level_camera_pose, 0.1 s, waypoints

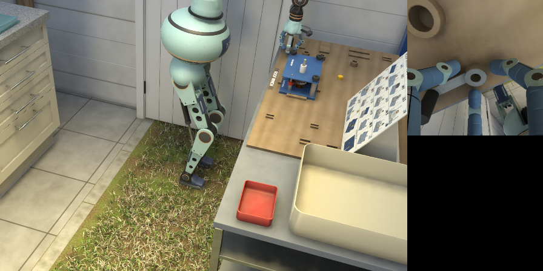R 469 881 1923, -1 100 1, -98 -1 -21, 42, tips 0 -29 147, 25 14 147, -25 14 146. Base. Camera 1755, 5 59 80, 100 -8 0
R617720731499600501402499479042t500500500i500500500m500500500 B500500500

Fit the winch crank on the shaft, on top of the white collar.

R617721731499600500402499479042i500501500
